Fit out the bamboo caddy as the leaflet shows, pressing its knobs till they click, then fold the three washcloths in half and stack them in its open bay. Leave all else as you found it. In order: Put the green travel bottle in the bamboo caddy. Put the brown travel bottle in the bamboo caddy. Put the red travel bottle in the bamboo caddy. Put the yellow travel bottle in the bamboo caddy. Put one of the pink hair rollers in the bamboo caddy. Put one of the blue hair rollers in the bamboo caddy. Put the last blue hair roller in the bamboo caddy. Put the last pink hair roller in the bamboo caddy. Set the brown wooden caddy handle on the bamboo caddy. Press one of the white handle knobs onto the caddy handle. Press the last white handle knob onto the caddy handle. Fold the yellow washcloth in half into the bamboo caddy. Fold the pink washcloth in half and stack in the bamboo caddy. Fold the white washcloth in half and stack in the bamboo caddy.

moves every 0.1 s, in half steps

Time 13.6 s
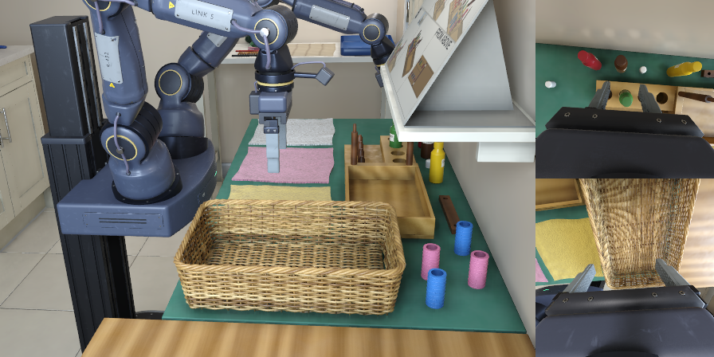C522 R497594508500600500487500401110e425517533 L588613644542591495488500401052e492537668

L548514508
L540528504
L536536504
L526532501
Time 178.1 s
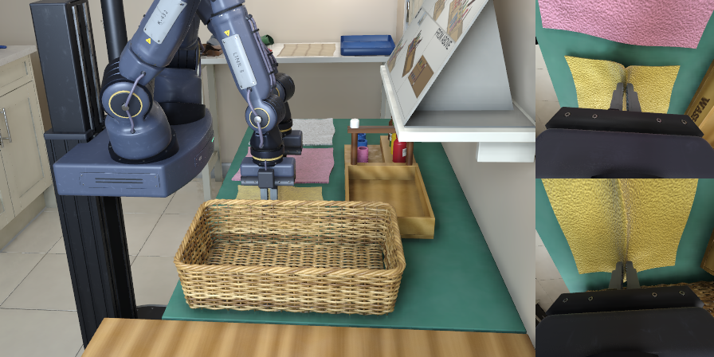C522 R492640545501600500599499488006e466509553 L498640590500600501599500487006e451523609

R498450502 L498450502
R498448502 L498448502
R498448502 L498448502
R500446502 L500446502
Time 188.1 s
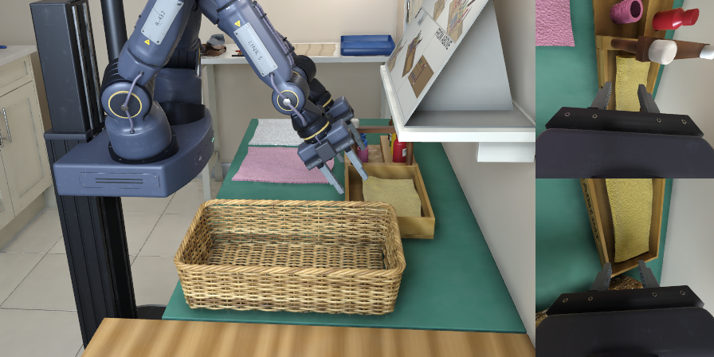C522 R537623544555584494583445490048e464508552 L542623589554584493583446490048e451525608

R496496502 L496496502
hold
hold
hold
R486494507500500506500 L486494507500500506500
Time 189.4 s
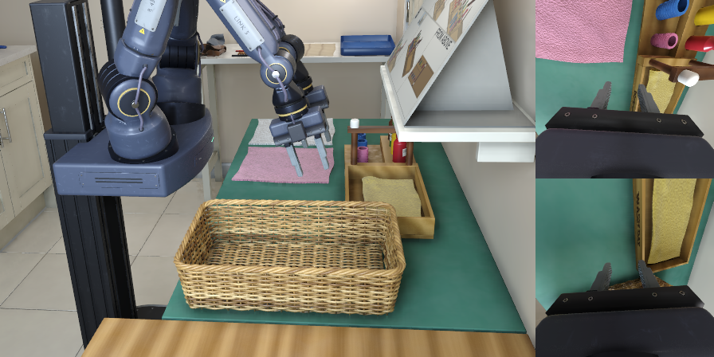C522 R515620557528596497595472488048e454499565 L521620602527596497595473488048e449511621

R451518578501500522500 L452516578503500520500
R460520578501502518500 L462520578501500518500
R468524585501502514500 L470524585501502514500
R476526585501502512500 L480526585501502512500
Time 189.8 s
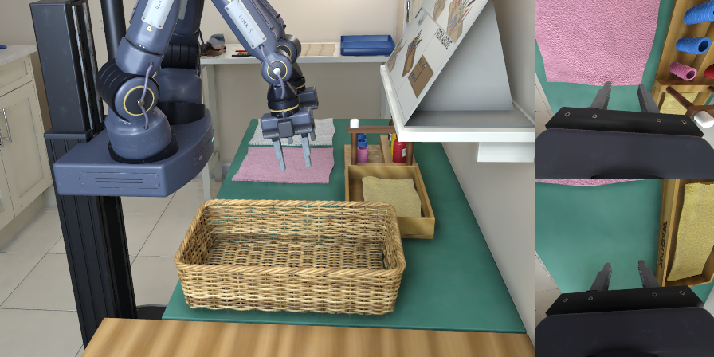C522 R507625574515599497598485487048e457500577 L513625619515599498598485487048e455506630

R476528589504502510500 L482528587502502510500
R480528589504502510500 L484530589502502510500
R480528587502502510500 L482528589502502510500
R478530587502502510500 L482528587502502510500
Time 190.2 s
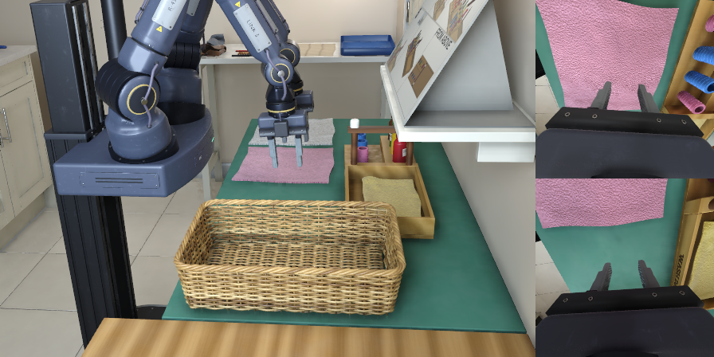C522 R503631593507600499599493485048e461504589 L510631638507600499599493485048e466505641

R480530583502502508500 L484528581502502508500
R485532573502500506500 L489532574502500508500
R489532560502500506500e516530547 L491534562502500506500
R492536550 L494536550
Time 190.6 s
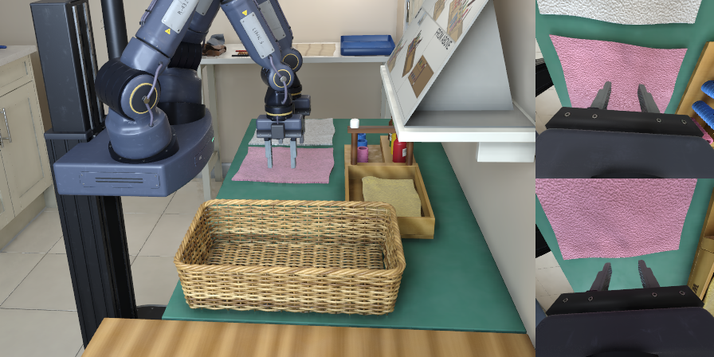C522 R500638609501600499599499484048e464510600 L507638654501600500599499484048e476508651

R494536540502500502500 L494534540502500502500
R497532526 L495532524
R499528512 L498530510
R500524502 L500524502
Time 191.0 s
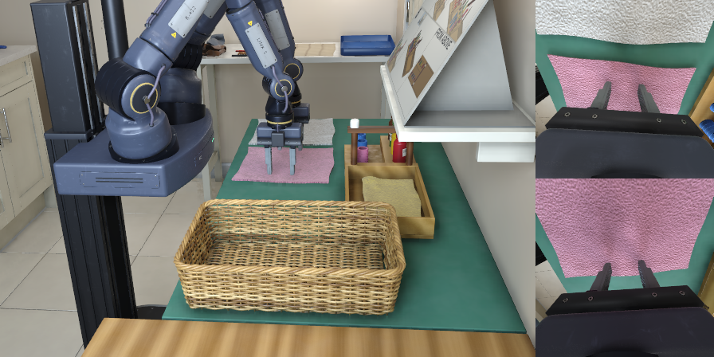C522 R500646615500600500599500484048e468516606 L507646660500600500599500484048e484512654

R498516500 L498516500
R498510500 L498508500
R498506500 L498504500
hold
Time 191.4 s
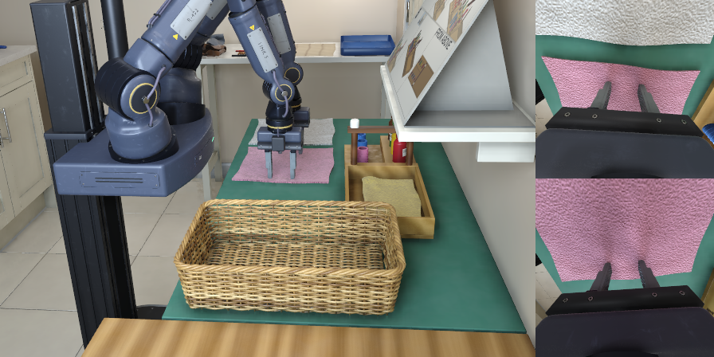C522 R500648615500600500599500484048e469517606 L507648660500600500599500484048e486514655

hold
R498504500500500500492 L498504500500500500492
hold
hold
L498504500500500500504
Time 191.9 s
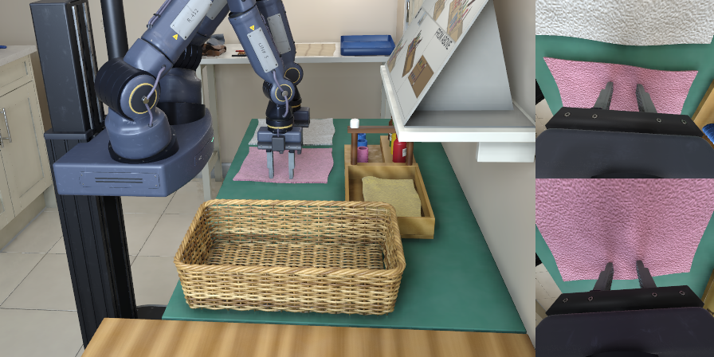C522 R500648615500600500599500484041e469517606 L507648660500600500599500484041e486514655

R498504498500500500494 L498504500500500500494
hold
hold
hold
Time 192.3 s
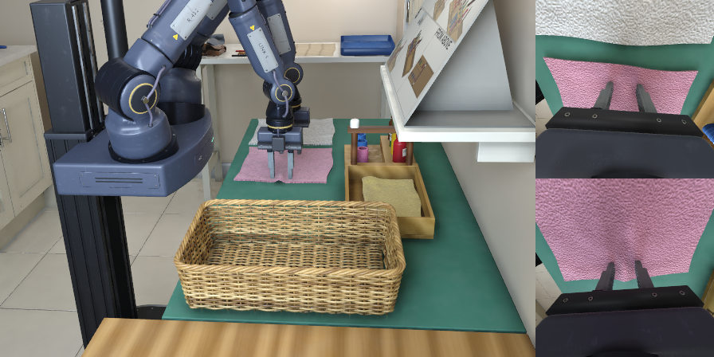C522 R500648615500600500599500484036e469517606 L507648660500600500599500484036e486514655

hold
hold
R498504498500500500493 L498504500500500500492
hold
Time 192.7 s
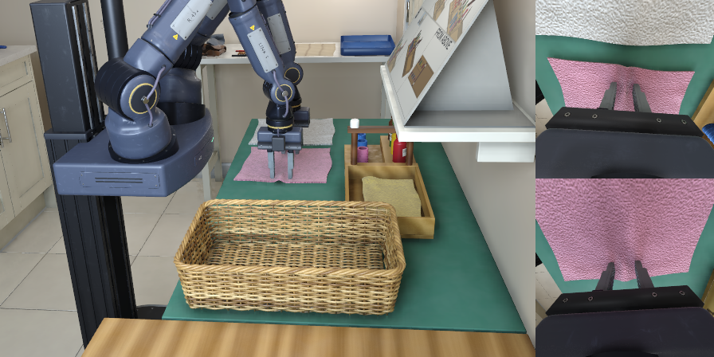C522 R500648615500600500599500484035e469517606 L507648660500600500599500484028e486514655

hold
hold
hold
hold
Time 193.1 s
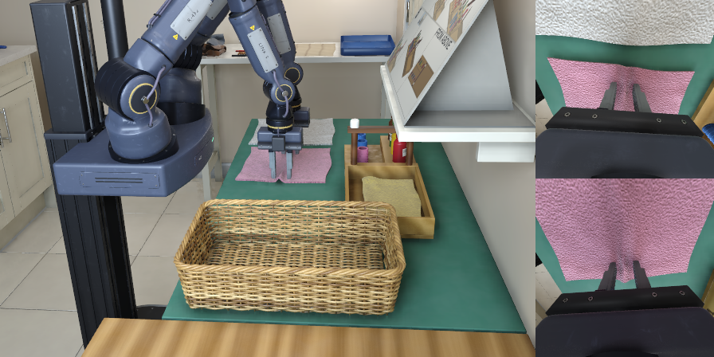C522 R500648615500600500599500484029e469517606 L507648660500600500599500484028e486514655

R496504498500500500493 L498504500500500500494
hold
hold
hold
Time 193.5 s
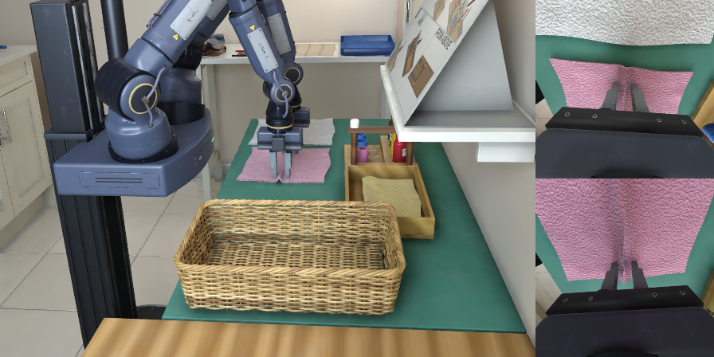C522 R500648615500600500599500484023e469517606 L507648660500600500599500484023e486514655

R498504498498500500493 L498504500500500500493
hold
R498504498500500500494 L498502500500500500493
hold
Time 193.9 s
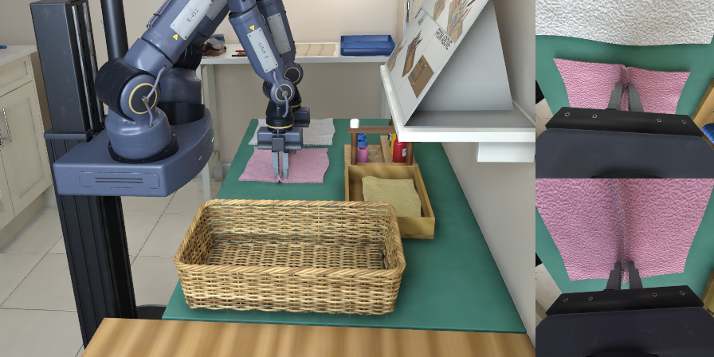C522 R500648615500600500599500484012e469517606 L507648660500600500599500484011e486514655

R498504498500500500495 L498504500500500500496
hold
hold
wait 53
R496496498 L498496500
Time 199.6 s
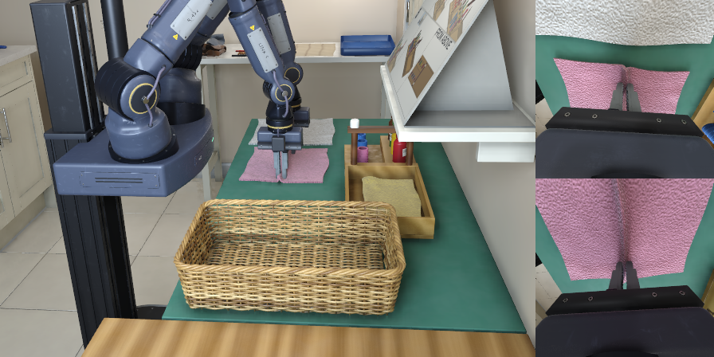C522 R500648615500600500599500484005e469517606 L507648660500600500599500484006e486514656

R496488498 L498488500
R498478500 L498476500
R498468500 L498466500502500502500
R498458500 L498458500
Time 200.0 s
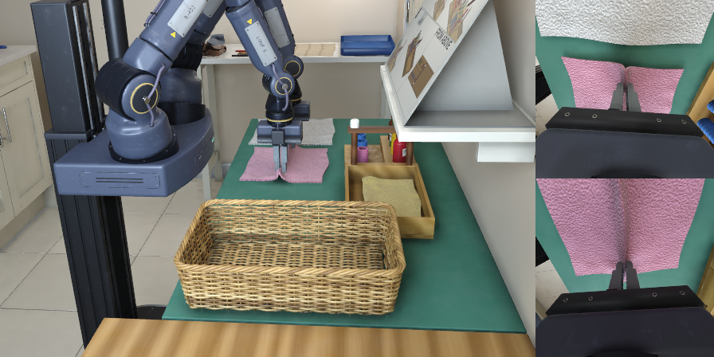C522 R499642615500600500599500484005e466514605 L507642660499600500599501484006e482511655

R498452498 L498452498
R498448498 L498448500
R498446500 L498448500
R498444500e462472490 L498446498
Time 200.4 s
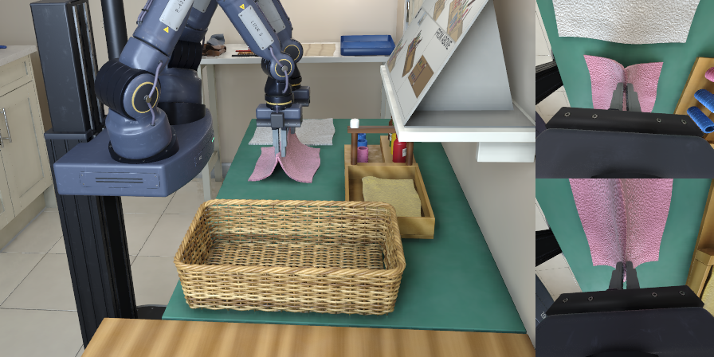C522 R499631615500600500599500484005e460508602 L507631660499600500599501484006e472504654

R500444496 L498446496
R501448488498498498500 L501448488500500498500
R503452476 L503450476
R506456460498500496500 L504454460500500496500
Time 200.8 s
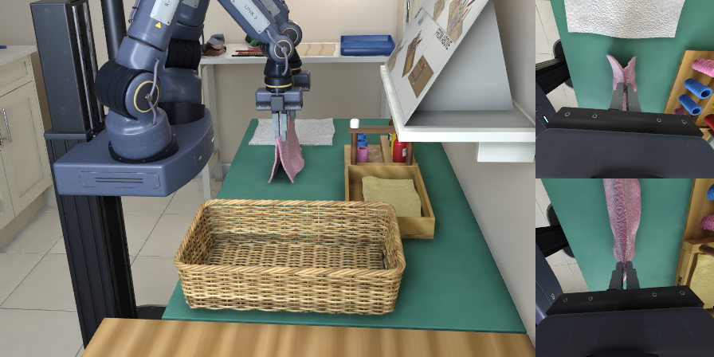C522 R500620612501600499599499485005e452502597 L508620657501600500599499484006e462499654

R508458446500498494500 L506458446500498494500
R511462436500498494500 L507464436498498492500
R513468429498498492500 L509468428498498490500
R515476423496498490500 L513476425498498490500
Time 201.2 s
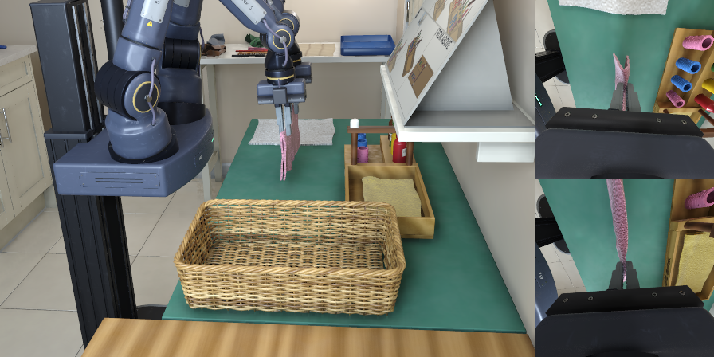C522 R503613598507600499599493486005e447497587 L510613643507600499599493486006e453497649

R516480417499500488500 L516482417499498488500
R518484415499500486500e486490457 L516486413499500488500
R518486411497498486500e486492459 L514486411499500488500
R518486411497498488500e488494455 L514484413497498486500
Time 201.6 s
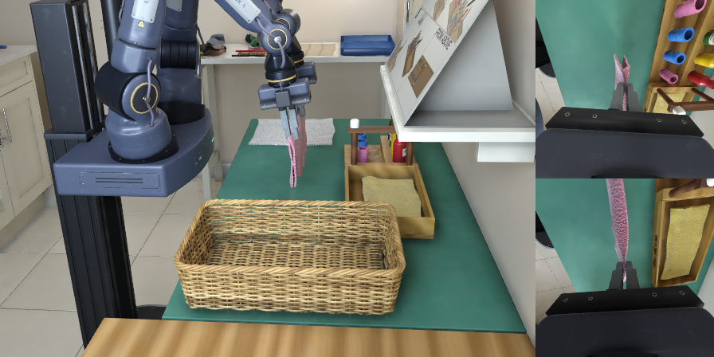C522 R507610579516599498598483488005e444495577 L513610624516599499598484487006e448499639

R518484413499500488500e488496453 L516484413497498486500
R520484417499500486500 L518486415499500486500
R522486419497498484500 L520488419499500486500
R525488423497500482500 L523488425497500484500
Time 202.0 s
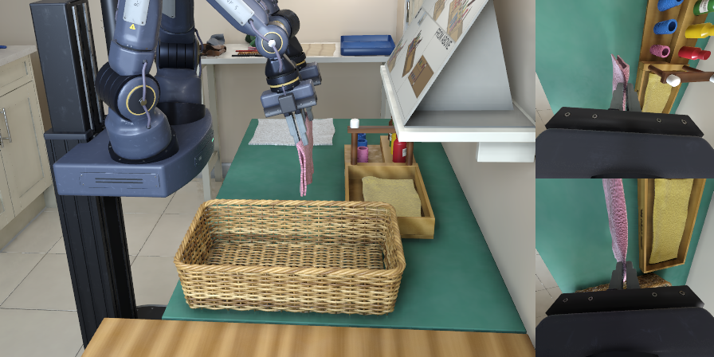C522 R512607560527596497596473488005e441494566 L517607605526597498596474488006e443504629

R529490433497500482500 L527490433497500482500
R533490443497500480500 L533492443497500480500
R536492448497500480500 L538492448497500478500
R540494462497500480500 L540494462497500480500
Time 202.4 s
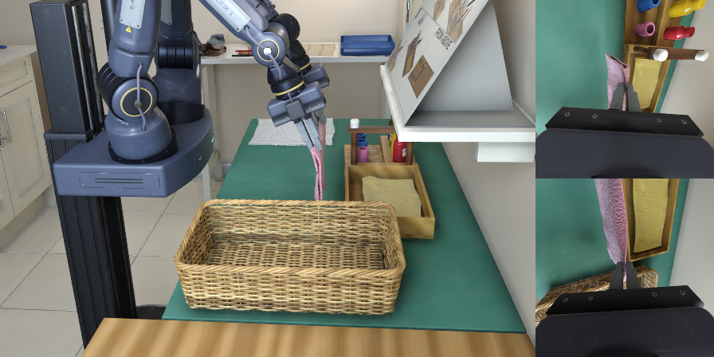C522 R519605548540592495591460489005e441495559 L525605593540592496591460488006e440509620

R541496474497500482500 L539496474497500482500
R529496487497500488500 L529498487497500486500
R518496495498500492500 L518498497
R508498500500500494500 L508498500498500496500
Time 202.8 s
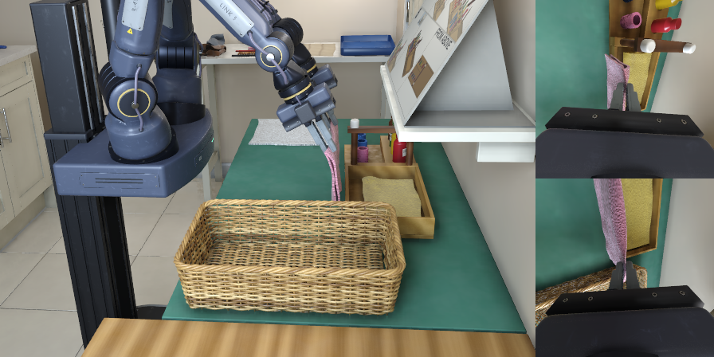C522 R525605545547588494587452490005e444496557 L531605590546588494588453489005e440513616

R504498502 L504498502
R500498502 L500498502500500498500
L500498502
hold
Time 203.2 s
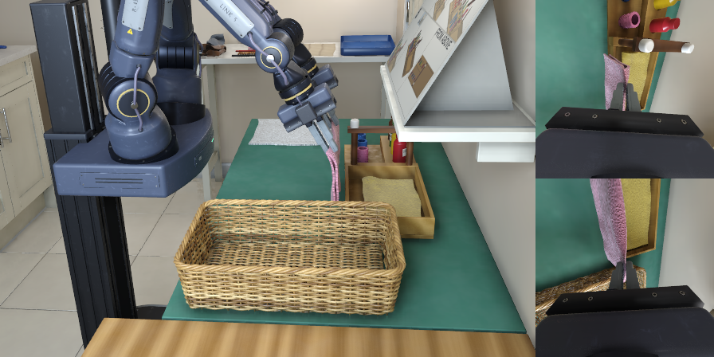C522 R526605545548588494587452490005e444496557 L531605590547588494587452489005e440513616

hold
hold
hold
hold
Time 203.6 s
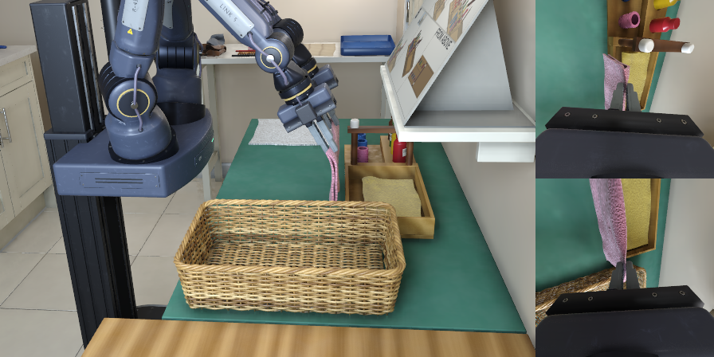C522 R525605545548588494587452489005e444496557 L531605590547588494587452489005e440513616

hold
hold
hold
hold
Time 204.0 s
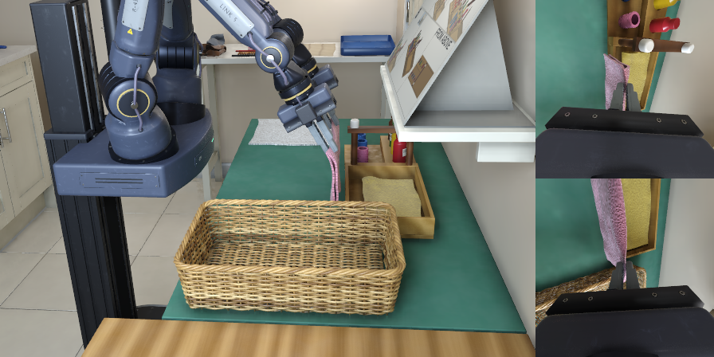C522 R525605545548588494587452489005e444496557 L531605590547588494587452489005e440513616

hold
hold
hold
hold
hold
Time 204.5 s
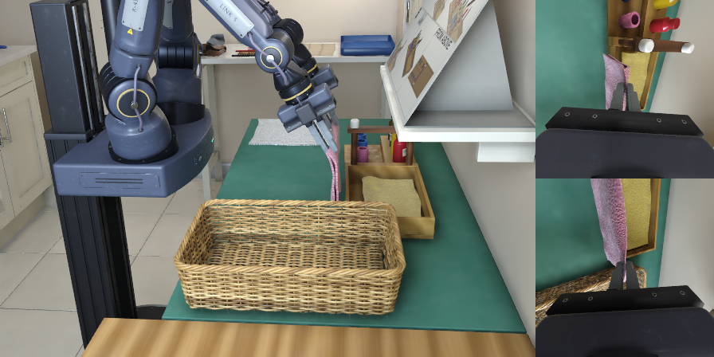C522 R525605545548588494587452489005e444496557 L531605590547588494587452489005e440513616

hold
R514498501498500494500 L514498501498500494500
R530500499498500490500 L530498499499500488500
R548502496499500484500 L550500498499500484500
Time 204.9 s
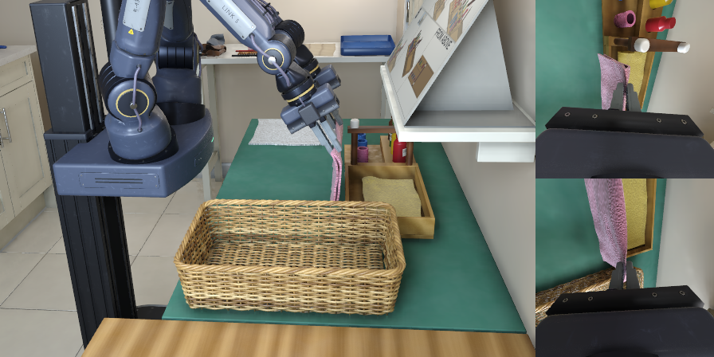C522 R529605544551586494585449490005e446497557 L534605589551586494585449489005e441514615

R560502495497500480500 L562500497497500480500
R568504495497500480500 L566504495497500480500
R568506497497500482500 L566506497497500482500
R564508495499500484500 L564508495497500484500
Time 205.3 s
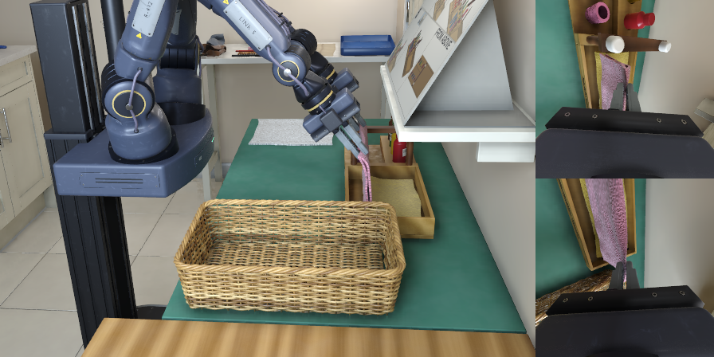C522 R543607543562578492578438491005e455502555 L549606588562578492578438491005e448520611

R562508495499500484500 L564510495499500484500
R562510493499500486500 L564510495499500486500
R560510495499500488500 L560510495499500488500
R556512496498500490500 L554512496498500490500
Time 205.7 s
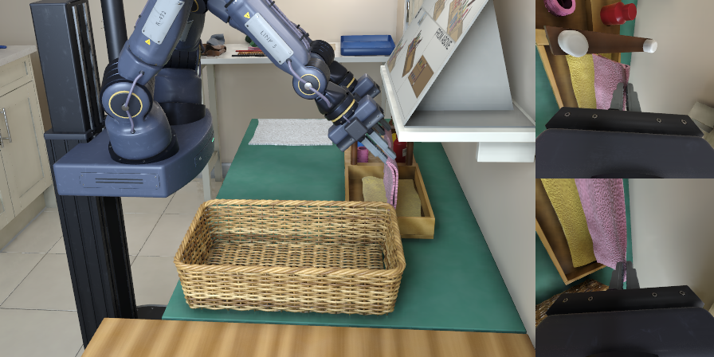C522 R557609541569572492571430491005e465508552 L563609586569572492571430491005e456528607

R550512496498500492500 L550514496498500492500
R548514496 L548514496
R546514496498500496500 L546514496498502496500
R540512498 L540512498
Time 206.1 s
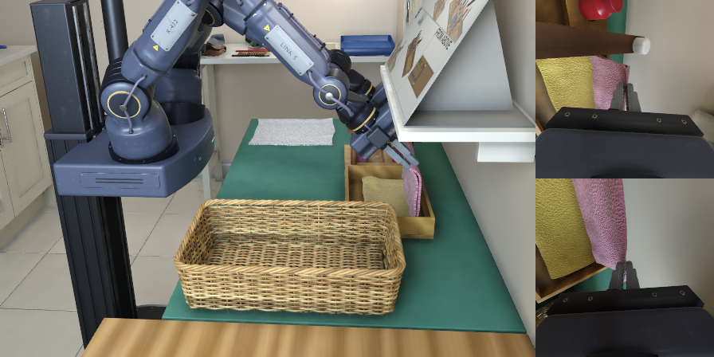C522 R568613539572569491568428492005e472515552 L574613585572569491568427492005e464535607

R530510499500500496500 L532512499500500498500
R516510501 L518510501
R504510500 L504510500
R492510502500500500500 L490510504
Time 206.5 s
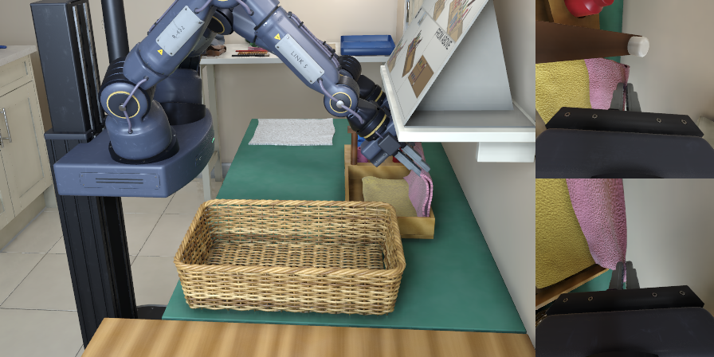C522 R573616539573568491567427492005e476518551 L579615584572568491568427491005e468539606

R480512503500500502500 L480512505
R474514505 L474514505500500502500
R472514507500500502500 L472516505500500504500
R472516507500500504500 L472516505500500504500
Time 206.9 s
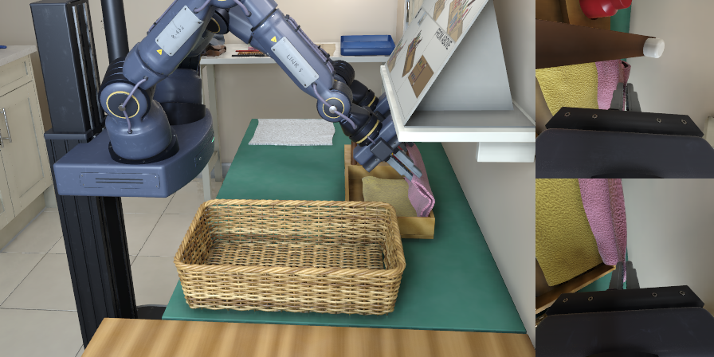C522 R568619540572569491569428492005e476518550 L574619585571569491569428491005e466538606

R470516505500500506500 L470518507500500504500
R468520505500500506500 L468520507500500506500
R468522505500500506500 L468522505502500506500
R468524507502500506500 L468524505502500506500
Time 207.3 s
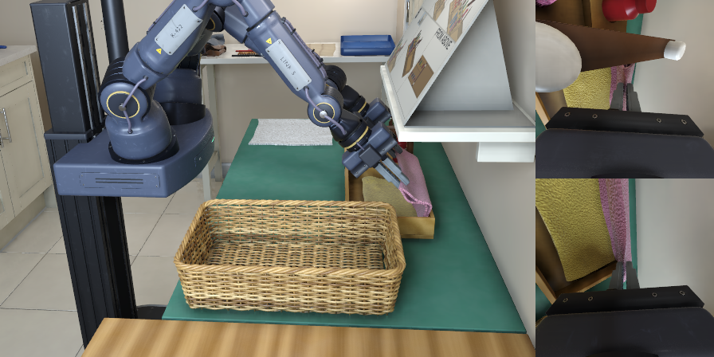C522 R561624540568572491572431492005e475518550 L567624585568572492572431491005e463537605

R468526507502500506500 L468526507502500506500
R470526505500500506500 L470526507500500508500
R468528505500500508500 L470528505500500508500
R470528507500500508500e506508492 L470528507500500506500
